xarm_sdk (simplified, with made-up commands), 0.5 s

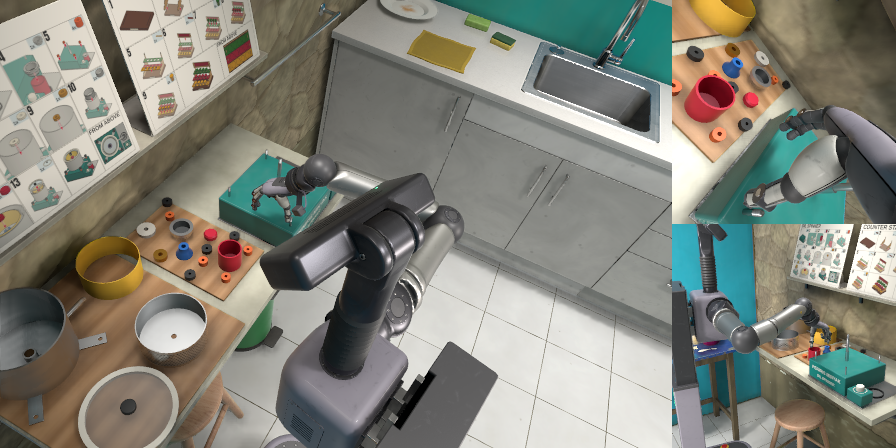R 439 -295 139, 0 -1 -100, 97 23 0, 71, tips 12 -3 104, 20 81 105, 5 81 105, -9 34 55. Base. Camera -66 347 1020, 31 -60 -74, -79 -60 16
arm.set_servo_cartesian([438.6, -295.0, 138.9, 179.9, 0.3, 103.1])
arm.set_gripper_position(752)
arm.move_thumb(12.3, -3.0, 104.3)
arm.move_index(20.4, 80.9, 104.8)
arm.move_middle(5.0, 80.8, 105.4)
arm.move_ring(-8.6, 33.8, 55.1)
base.move(0.0, 0.0, 0.0)

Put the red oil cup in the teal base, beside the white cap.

arm.set_servo_cartesian([468.4, -193.1, 90.4, 179.9, 0.2, 101.3])
arm.set_gripper_position(747)
arm.move_thumb(12.4, -2.9, 104.3)
arm.move_index(20.3, 81.1, 104.8)
arm.move_middle(4.9, 81.5, 105.4)
arm.move_ring(-8.6, 33.8, 54.5)
